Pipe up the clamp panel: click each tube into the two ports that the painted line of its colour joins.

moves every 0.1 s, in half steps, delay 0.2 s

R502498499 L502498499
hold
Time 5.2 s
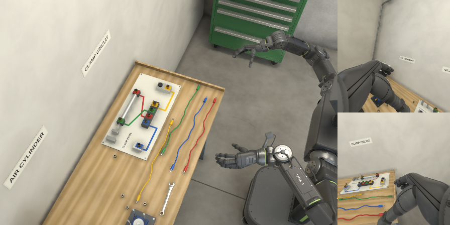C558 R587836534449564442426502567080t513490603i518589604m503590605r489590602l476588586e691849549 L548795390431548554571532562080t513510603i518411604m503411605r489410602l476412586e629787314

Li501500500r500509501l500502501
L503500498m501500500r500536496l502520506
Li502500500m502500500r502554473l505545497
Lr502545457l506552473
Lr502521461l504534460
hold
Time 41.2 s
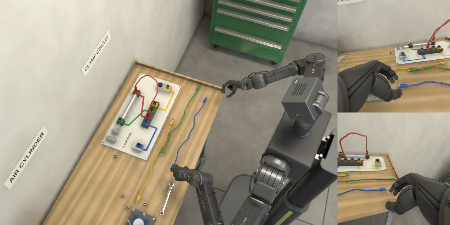C558 R570874508456585471445499583022t512522604i520557605m506557605r492534556l482533550e676831520 L507874405506585553599500489022t513478604i520443605m505444605r492466555l482468550e548835306

hold
hold
hold
hold
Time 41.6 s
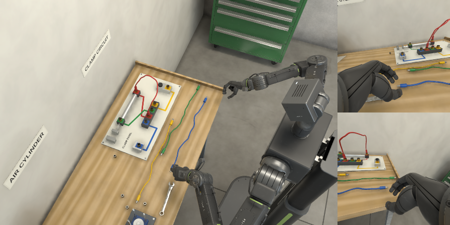C558 R571874509456585471445500583022t512522604i520557605m506557605r492534556l482533550e677831519 L507874406506585553599500488022t513478604i520443605m505444605r492466555l482468550e547835306

R491498497502498499500t500498500i500502500m500502500 L497498492498500501500t500502500i500499500m500498500
R475500502505496497500 L489496491494502502500
R450502507508492494500 L477494487489502502500
R426502509513488491500 L464494478485504503500i500499500
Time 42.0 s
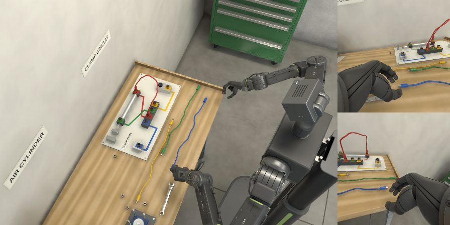C558 R569874508457586471444499583024t512521604i520558605m506558605r492534556l482533550e675834519 L506873404506585552599500488024t513479604i520442605m505442605r492466555l482468550e547834306

R402502505515484487500 L454494471481504503500
R387502501519480485500 L446492466477506506500
R380502497522478483500 L439494464476506507500
R377504493525476483500 L437496463473508506500
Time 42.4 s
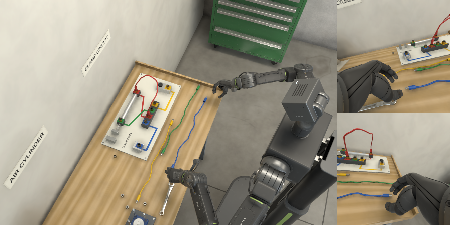C558 R556875510464590475438497578026t512520604i520559605m506558605r492534556l482533550e663845518 L500873401506590543599500486026t513480604i520441605m506442605r492466555l482468550e545830306

R380508487525476483500 L436502461471508507500
R382512478525476483500 L436506461471508507500
R388516469524474482500 L433514461471506507500
R393518459525474480500 L431520462470506508500
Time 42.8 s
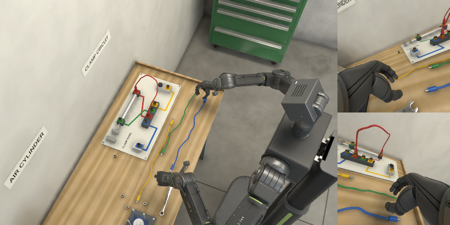C558 R534877509478596484426494567026t512520604i520559605m506558605r492534556l482533550e637852516 L487873393504596527598501481026t513480604i520441605m506442605r492466555l482468550e541828307

R402522448527474482500 L429528463468506507500
R408526439527474482500e388482452 L429534463468508507500
R418532428527474482500e394480443 L428540464468508507500
R424532423527474482500 L431544465470508508500
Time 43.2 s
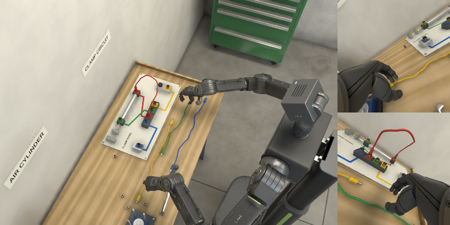C558 R514880501492600497415495553026t512520604i520559605m506558605r492534556l482533550e613852509 L474877386501600508597501476026t513480604i520441605m505442605r492466555l482468550e538832312

R436532423523476484500e413478435 L436544469472506509500
R448530429520480487500e424470445 L446540474476506507500
R464522447515486490500e444476456 L461530481480504506500
R478514464510490493500e461482466 L475520488486504504500
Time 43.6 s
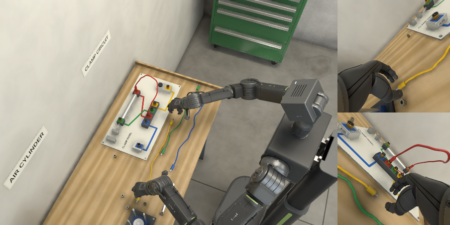C558 R501886488503599512408498538026t512520604i520559605m506558605r492534556l482533550e596848499 L461886379497599490596500471026t513480604i520441605m505442605r492466555l482468550e535837318

R491506482 L487508494
R497502492502498499500 L496502498497500502500
hold
hold
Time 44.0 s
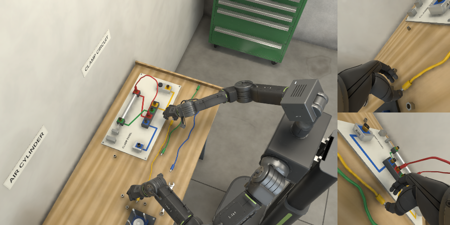C558 R496889482506598518406500533026t512520604i520559605m506558605r492534556l482533550e588844492 L456889376495598482595499469026t513480604i520441605m505442605r492466555l482468550e533840322

hold
hold
hold
R504498502 L505496504
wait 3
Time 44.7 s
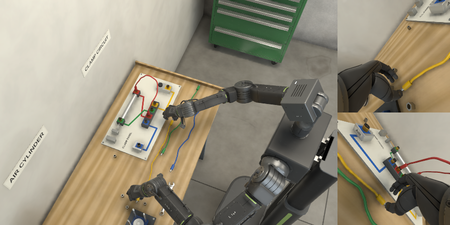C558 R496889481507598518406500533026t512520604i520559605m506558605r492534556l482533550e587844492 L456889376495598482595500470026t513480604i520441605m505442605r492466555l482468550e533840323

hold
R503506498 L504504502501502502500
R504516495501502502500 L504512507501504502500
R503526493499504503500 L507524510501506502500
R502532492501506504500 L508530512499506503500
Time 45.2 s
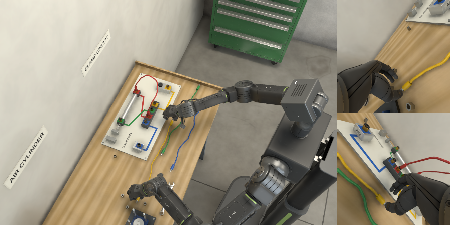C558 R496890481507598518406500533026t512520604i520559605m506558605r492534556l482533550e588845492 L456890377494598482595500469026t513480604i520441605m505442605r492466555l482468550e533840323

R503532493 L506530508499506503500
R503528498 L503524505
R504518499 L503518501
R504512499 L504512502501500502500
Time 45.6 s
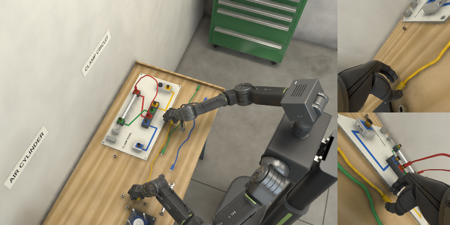C558 R496895480505598519407498535026t512520604i520559605m506558605r492534556l482533550e588847490 L457895379493598482594501466026t513480604i520441605m505442605r492466555l482468550e534842324

hold
R503502501
hold
hold
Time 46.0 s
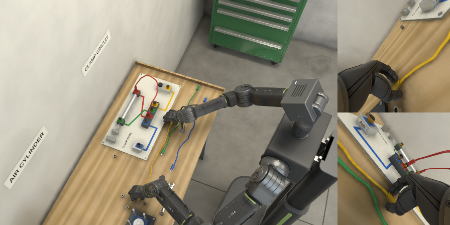C558 R496898480505598519407498536026t512520604i520559605m506558605r492534556l482533550e588848489 L457898379492598483594502465026t513480604i520441605m505442605r492466555l482468550e534844324

Rt500504500i500496500m500496500 Lt500495500i500505500m500505500
hold
Rm500496500 Lt500495500i500505500m500505500
Rt500503500i500496500m500496500 Lt500496500i500505500m500505500
Ri500496500m500496500 Lt500496500i500505500m500505500
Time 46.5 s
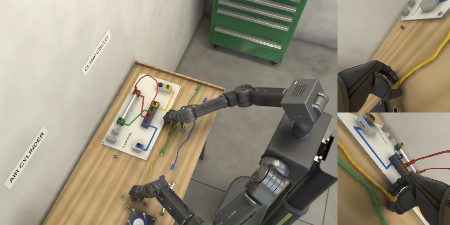C558 R496898480505598519407498536020t512523604i520556605m506555605r492534556l482533550e588848489 L457898379492598483594502465018t513476604i520445605m505446605r492466555l482468550e534844324

Rt500503500i500496500m500496500 Lt500496500i500506500m500505500
Ri500495500m500496500 Lt500501500i500506500m500506500
Rt500503500i500495500m500496500 Lt500496499i499502499m500502499
Rt500498500i500494500m499500500 Lt501488496i499504498m499504497r500500498l500499499
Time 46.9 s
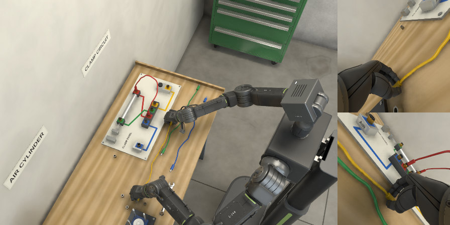C558 R496898480505598519407498536013t513526604i520553605m506551605r492534556l482533550e588848489 L457897379492598483594502465011t513474605i520451606m506451606r492466555l482468550e534844324

Ri500494500 Lt502480493i498506497m499506496l500500498
Rt500501500i500498500m500499500 Lt502480493i499507497m499507496r500500497
Rt501509498i499496498m500495498r500500499l500500499 Li498509497m500508497l501500498
Rt502516496i498493497m500492497r500500497l500500498 Lt502483494r500500498l501500498
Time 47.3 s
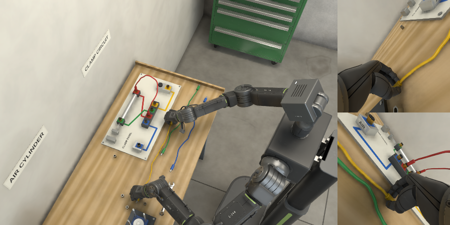C558 R496897480505598519407498536012t512524604i520549606m505550605r492534556l482533550e588848489 L457898379492598483594502465008t513472604i520451605m505451605r492466553l482467548e534844324

Rt502518494i498491496m499491496 Lr500500498
Rl501500498 Lm499508496r500500498l500500498
Rt502517494i499490496r500500498l501501498
Rr500500498 Lr500500498l500500498
